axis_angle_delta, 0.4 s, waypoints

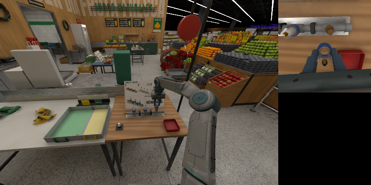R 663 12 159, -1 0 -100, 18 -98 0, 30. Camera 13 152 691, 84 2 -53, 3 -100 0

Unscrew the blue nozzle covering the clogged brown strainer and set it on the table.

position: -5.4 1.7 -5.4; rotation: 0.44 0.89 -0.14 0.3; gripper: 0.1
